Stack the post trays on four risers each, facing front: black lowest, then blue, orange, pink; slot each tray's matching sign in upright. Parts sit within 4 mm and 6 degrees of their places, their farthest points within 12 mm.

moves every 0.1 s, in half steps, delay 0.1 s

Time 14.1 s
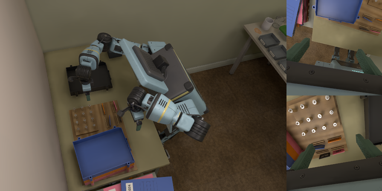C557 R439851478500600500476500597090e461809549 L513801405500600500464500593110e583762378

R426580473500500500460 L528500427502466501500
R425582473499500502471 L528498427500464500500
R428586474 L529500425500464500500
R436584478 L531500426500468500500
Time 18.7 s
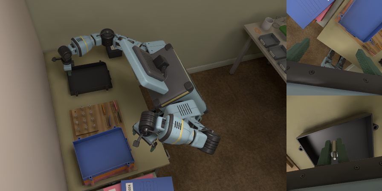C557 R398880542500600499481501598014e465825579 L524801376500600500429500570110e596772368

R477502604502502501500
R483510578
R489516550e502502505
R493512521e502500501
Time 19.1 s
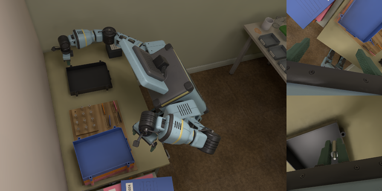C557 R393880563500600499482501598014e467826584 L524801377500600500429500570110e596772368

R498504505e496498498
hold
hold
hold
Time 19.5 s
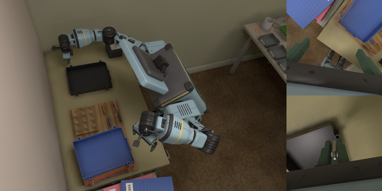C557 R392882566500600500482500598014e467826584 L524801376500600500429500570110e596772368

R500500500
R501506503
R502518510
R503530512
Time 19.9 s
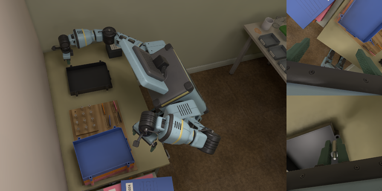C557 R393883566500600500482500598014e467826585 L524801376500600500429500570110e596772368

R502536510
R502540505
R501542503
R499534502
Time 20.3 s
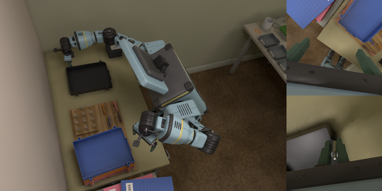C557 R393891568500600500482500598014e468830586 L524801376500600500429500570110e596772368

R500522500
R500516500
R500512500
R500510500 L497500501
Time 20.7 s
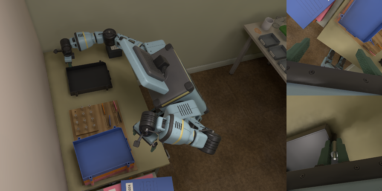C557 R393893568499600500482500598014e467831586 L524801376500600500429500570110e596772368

hold
hold
R499518502
R499524502
R502526501
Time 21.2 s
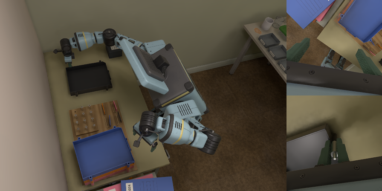C557 R393893568499600500482500598014e467831586 L525801376500600500429500570110e596772368

hold
R501518503
R501510503
hold
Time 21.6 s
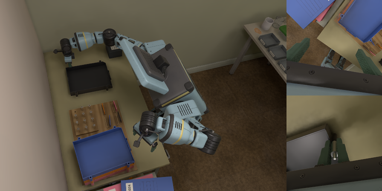C557 R393893568499600500482500598014e467831585 L524801376500600500429500570110e596772368

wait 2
R501506503
R499502502500500500518
hold
R500502500
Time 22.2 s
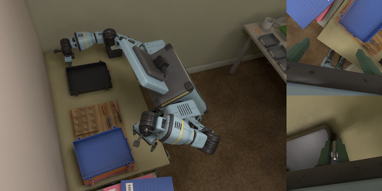C557 R393893568499600500482500598014e468831586 L524801376500600500429500570110e596772368

hold
R500496500
R500482500
R500462500
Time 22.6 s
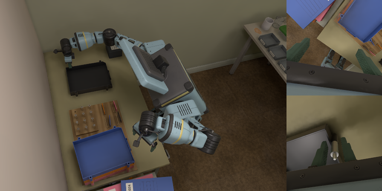C557 R393893568499600500482500598032e468831586 L524801376500600500429500570110e596772368

R502446495500498500500e501472503
R507440485500496500500e501468503
R517450457501488498500
R527466426501480498500
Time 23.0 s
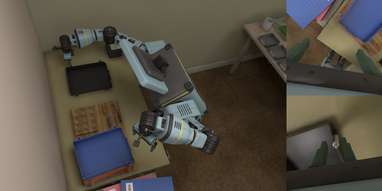C557 R394883567499600500480500598032e468826587 L524801376500600500429500570110e596772368

R532482405500474500500
R535490397500470500500
R538496396500468500500e487494476
R537498398500466500500e486492472
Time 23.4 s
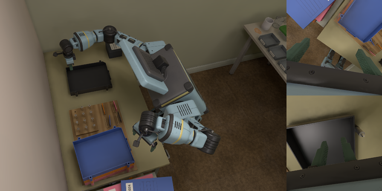C557 R400877548499600500463500593032e467825585 L524801376500600500429500570110e596772368

R536500396500466500500e483496464
R538502396501466498500e482496457
R538500396499464497500e482496452
R536500396498464499500e482498448
